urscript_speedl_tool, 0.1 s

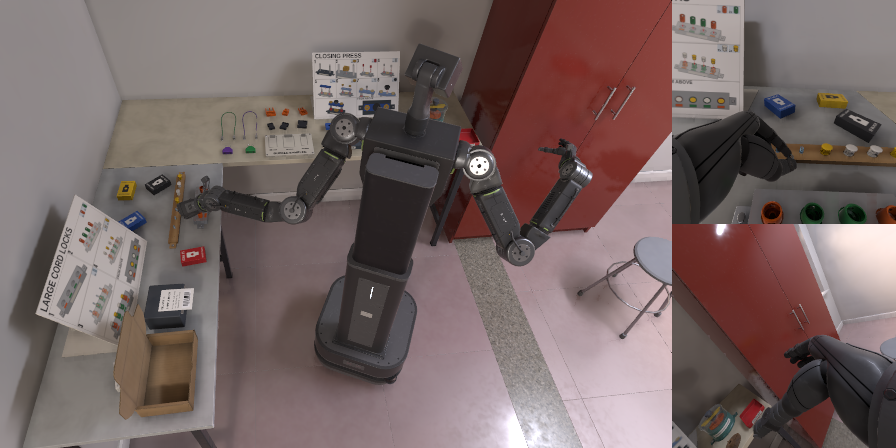R 810 942 1185, -44 32 84, 88 -1 47, 81, tips 13 -10 103, 18 89 104, 3 90 105, -11 90 102, -24 88 86. L -489 1249 1104, -30 75 59, 88 -2 47, 0, tips 13 -32 104, 13 -48 105, 6 -37 57, -8 -35 50, -18 -34 46. Base. Camera 1309, 5 77 64, 100 -6 0

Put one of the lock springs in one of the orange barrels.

speedl(in_tool([0.000, 0.002, 0.003, 0.00, 0.00, 0.00]), a=5) # right
rq_move(0) # right
set_thumb([0.000, 0.000, 0.000]) # right
set_index([0.000, 0.000, 0.000]) # right
set_middle([0.000, 0.000, 0.000]) # right
set_ring([0.000, 0.000, 0.000]) # right
set_little([0.000, 0.000, 0.000]) # right
speedl(in_tool([0.135, 0.137, 0.099, -0.04, -0.02, 0.16]), a=5) # left
rq_move(254) # left
set_thumb([0.000, 0.000, 0.000]) # left
set_index([0.000, 0.000, 0.000]) # left
set_middle([0.000, 0.000, 0.000]) # left
set_ring([0.000, 0.000, 0.000]) # left
set_little([0.000, 0.000, 0.000]) # left
set_base([0.000, 0.000, 0.00])
